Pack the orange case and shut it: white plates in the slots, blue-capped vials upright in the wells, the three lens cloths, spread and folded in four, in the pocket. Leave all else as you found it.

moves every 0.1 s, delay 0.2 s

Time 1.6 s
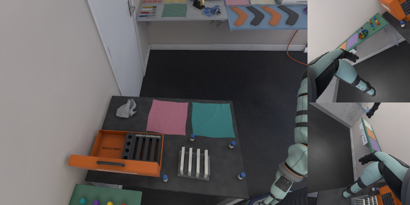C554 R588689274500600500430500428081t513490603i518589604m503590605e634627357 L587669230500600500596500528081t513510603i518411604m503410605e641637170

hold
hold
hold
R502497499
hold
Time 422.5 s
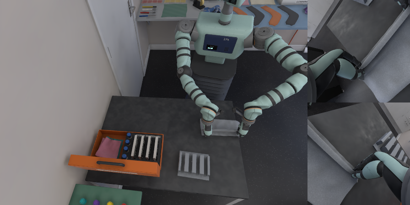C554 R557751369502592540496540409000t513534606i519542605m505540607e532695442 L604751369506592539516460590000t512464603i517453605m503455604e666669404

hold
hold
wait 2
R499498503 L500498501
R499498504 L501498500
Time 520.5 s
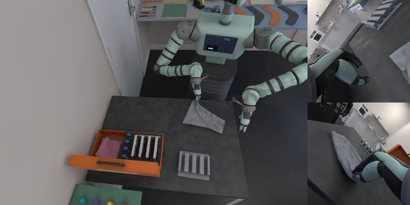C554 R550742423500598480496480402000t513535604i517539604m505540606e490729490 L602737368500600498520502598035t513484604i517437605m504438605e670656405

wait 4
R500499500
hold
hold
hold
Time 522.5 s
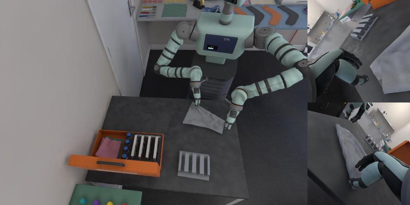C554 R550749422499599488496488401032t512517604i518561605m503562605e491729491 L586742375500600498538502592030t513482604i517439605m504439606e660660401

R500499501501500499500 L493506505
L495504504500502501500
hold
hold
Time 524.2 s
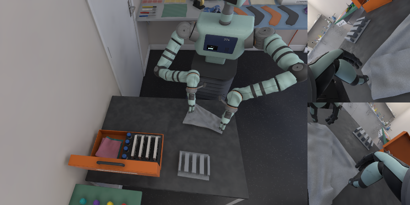C554 R537741402500600498480498402032t512517604i518561605m503562605e492722477 L581747377499600498543502590030t513482604i517439605m504439605e656664400

R492509487
R495506491499502501500
R497502496
hold
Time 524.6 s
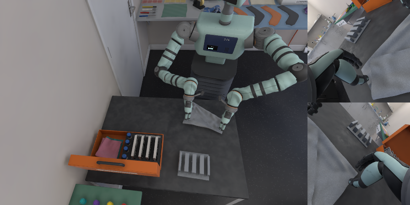C554 R532746395500600498474498403032t512517604i518561605m503562605e493722475 L581747377499600498543502590030t513482604i517439605m504439605e656664400

hold
hold
hold
R501506501 L499505500
R502512501500501500500 L499512499
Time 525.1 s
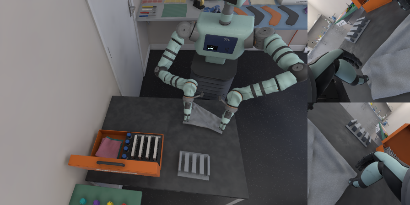C554 R531747394499600497473497404032t512517604i518561605m503562605e493722475 L581747377499600498543502590030t513482604i517439605m504439605e656664400

R502514501 L499515499
R501514501500501500500 L499513499
R501508501 L499507499
hold
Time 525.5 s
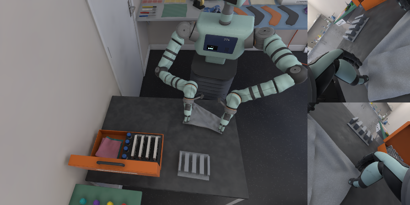C554 R532751394499600497473497404032t512517604i518561605m503562605e494723476 L580751376499600498543502590030t513482604i517439605m504439605e654668400

hold
Rt501500500
hold
hold
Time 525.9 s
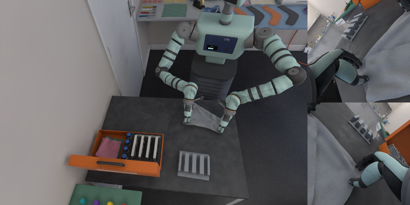C554 R532754394499600497472497404032t512517604i518561605m503562605e494724476 L580754376499600498543502590030t513482604i517439605m504439605e654670400

R500500501m500499500 L500500501
Rm500499501
R500501501
Lt500501501
R500502501
hold
Rt501499500
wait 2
Rt501504501i500496501m500495500 Lt500494500i500504501m500504501
Lm500504500
Rt500504500i500496500m500495500 Lt500494499i500504500m500505500
R500502500t500506500i500493500m500495500 Lt500494500i500507500m500505500
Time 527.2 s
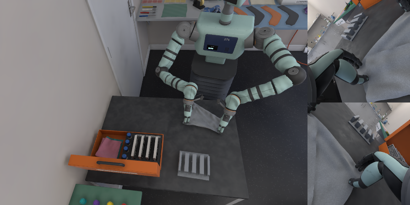C554 R532754394499600497472497404031t512517604i518561605m503560605e494724476 L580753376499600498543502590029t512481605i517440605m504440605e654670400

Rt500506500m500495500 Lt500495500i500507500m500505500
Ri500494500m500495500 Lm500505500
R500501501t500505500i500493500m500495500 Lt501494500i500507500m500505500
Rt500506500i500493500m500495500 Lt500494500i500507500m500505500
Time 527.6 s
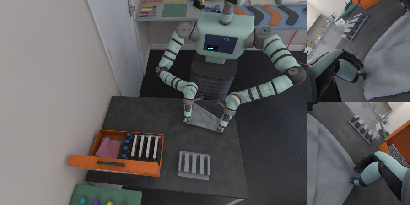C554 R532754394499600497472497404020t512522605i518554606m503554605e494724476 L580753376499600498543502590016t512474605i517447606m504446605e654670400

Rt500506500i500493500m500495500 Lt500494500i500507500m500505500
R500502501t500506499i500493499m500495500 Lt500494500i500508499m500506500
Rt500506499i500493498m500495500 Lt500493500i500508498m500506500
Rt500506499i500493498m500495500 Lm500506499
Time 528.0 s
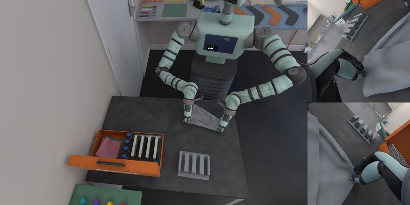C554 R532753394499600497472497404006t512528605i518546606m504547605e494724476 L580753376499600498543502590004t513469605i518454606m504452606e654670400

Rt500505500m500495500 Lt500497499m500507499
Rt500501500m500495500 Li500503499m500507499
Rt500506498i499497499m500498499 L501500500t501484495i499508497m500503498
Rt501515495i498492497m500496498 Lt502475492i498512495m500504497
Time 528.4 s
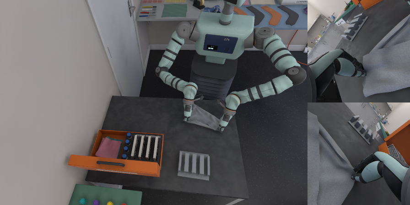C554 R532753394499600497472497404000t513530605i519542605m503542606e494724476 L580753376499600498543502590000t512469606i518457606m503457606e654669400

Rt502523491i498487494m501494496 L501501501t503468489i498516493m501505496
Rt503524490i498486493m501493496
R500501501 Lt504471488m501507496
L500500501
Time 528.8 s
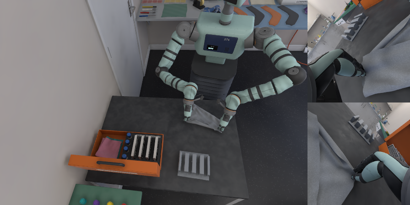C554 R532754394499600497472497404000t512530605i516541605m504542605e494724476 L580753376499600498543502590000t512466606i517457606m503457606e654670400

hold
L500501500
L500501500i499515493
hold
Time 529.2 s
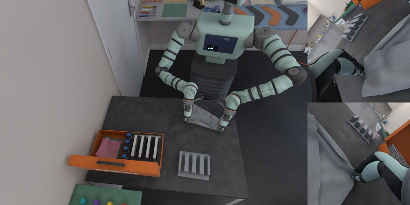C554 R532754394499600497472497404000t512531605i518541605m504542605e494724476 L580753376499600498543502590000t509465605i517459605m503457606e654670400

R501502501
hold
hold
R500501501
hold
hold
R500502501
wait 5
R501495501 L501494501
R501488501501500499500 L501487502500499499500
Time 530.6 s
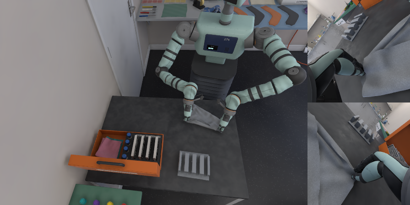C554 R532754394499600497472497404000t512531605i518541605m504542605e494724476 L580753376499600498543502590000t510465605i518459605m503456606e654670400

R501478500501499499500 L500478502500498499500
R502471501 L501472503500498500500
R502469501500499500500 L502470503
R503469499500498500500 L503470502501498500500
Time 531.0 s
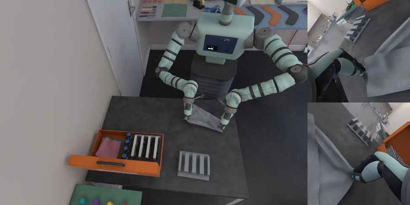C554 R532746394500600498473499404000t513531605i518541605m504541605e494722474 L580745376499600498541502591000t510464605i518459605m503456606e655664400

R504470498501498500500 L504470501501497499500e502478503
R505470497501497500500 L505471501500497499500e504477504
R506470496500497500500 L507471501500497500500
R507470495500497500500 L508470502501497500500
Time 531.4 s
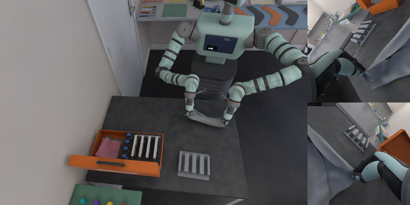C554 R534734393501600499475499403000t513531605i518541605m504541605e495719470 L582734376500600498539502592000t510464605i518459605m503456606e657657401

R508471495501497500500 L509471501501497499500
R508471495501497500500 L509471500501497499500
R507471494500497500500 L509471500501497500500
R507471494500497500500 L508472500500497500500
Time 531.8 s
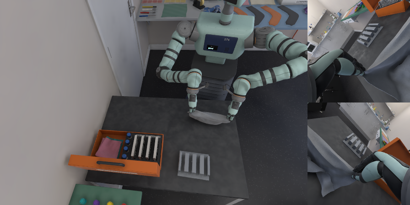C554 R537720390501600500481500402000t513531605i518541605m504541605e497711462 L586720376500600500534500594000t510464605i518459605m503456606e663646405

R508473492500497500500 L509473497500497499500
R508474488500497500500 L510475493501497499500
R509476484500497500500 L510477490500497500500
R510479482500497500500 L511478487500497500500
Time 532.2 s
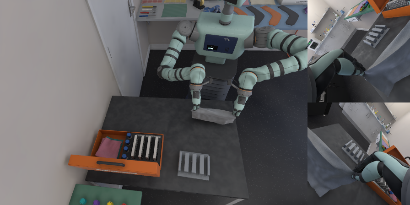C554 R540709385500600500485500401000t513531605i518541605m504541605e499703454 L590709374500600500530500595000t510464605i518459605m503456606e667640408

R510480481 L511479485500498500500
R509480481499498500500 L511480484500498500500
R509481481499497500500 L510481484500497500500
R509482480 L510482484499497499500
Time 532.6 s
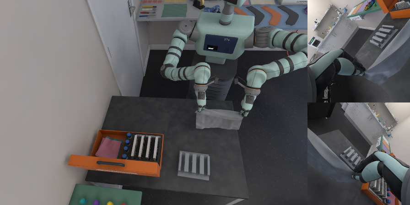C554 R545700376500600501489501401000t513531605i518541605m504541605e505695447 L595700368500600501526499596000t510464605i518459605m503456606e671638411

R509483478499498500500 L510484483499498499500
R509486477499498500500 L510486481499498500500
R509489476499498500500 L509488479499498500500e499499500
R508491476499498500500 L509490478500498500500e495500498
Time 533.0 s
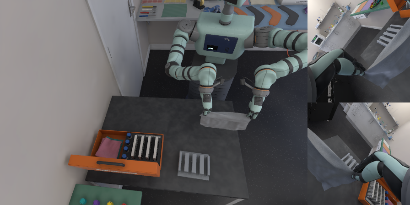C554 R549694366500600501492501400000t513531605i518541605m504541605e513686442 L599693359500600500523500597000t510464605i518460605m503456606e673637412

R506493478 L507492480500498500500
R505494481498499500500 L506494483
R504495486498499500500 L504495487499499500500
R503496491 L503496492
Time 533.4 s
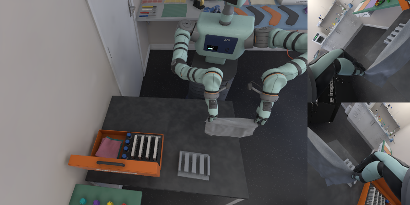C554 R552691355500600501495501400000t513531605i518541605m504541605e521677438 L603691350500600501521499598000t510464605i518460605m503456606e671637411

R501497496 L501497497
hold
hold
hold
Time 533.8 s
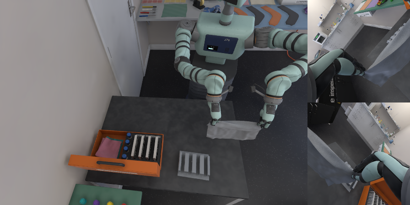C554 R553690352500600501495501400000t513531605i518541605m504541605e524674438 L604690347500600500520500598000t510464605i518460605m503456606e671637411

hold
hold
R499498503
hold
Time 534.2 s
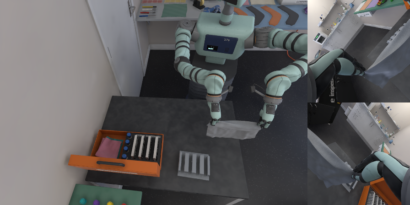C554 R553690352500600500495500400000t513531605i518541605m504541605e524674438 L604690347500600500520500598000t510464605i518460605m503456606e671637411

hold
hold
hold
hold
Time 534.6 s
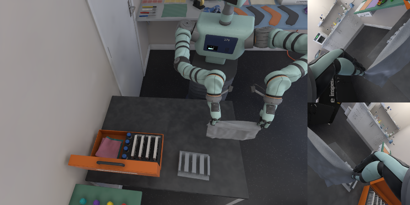C554 R553690352500600500495500400000t513531605i518541605m504541605e523674438 L604690347500600500520500598000t510464605i518460605m503456606e671637411

hold
hold
hold
hold
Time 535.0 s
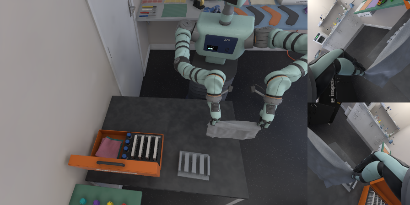C554 R553690352500600500495500400000t513531605i518541605m504541605e523674438 L604690347500600500520500598000t510464605i518460605m503456606e671637411

hold
hold
R497503502 L497504501
R494508501 L494511501
R490514500 L491518500
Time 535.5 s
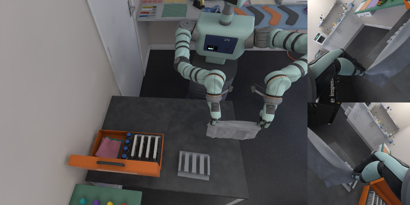C554 R553691353500600500495500400000t513531605i518541605m504541605e523675438 L603691347500600500520500598000t510464605i518460605m503456606e671638410

R488518499 L489522499
R488519499 L488525499
R487519499 L488525500
R488519501 L488525501
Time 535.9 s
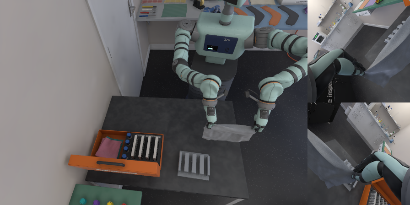C554 R548699351500600500495500400000t513531605i518541605m504541605e520680439 L599701346500600500520500598000t510464605i518460605m503456606e667642407

R489519503 L489525502
R491519508 L491523507
R494518514 L494521514e495505497
R497514521 L498516521
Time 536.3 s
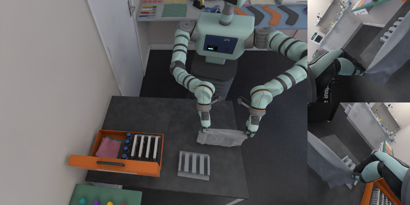C554 R544708352500600500495500400000t513531605i518541605m504541605e516686441 L594713347500600500520500598000t510464605i518460605m503456606e663647404

R501511526 L500511526
R502509529 L502509528499500500500
R503509529499499500500 L503508527
R503510528498500500500 L503509526499500501500
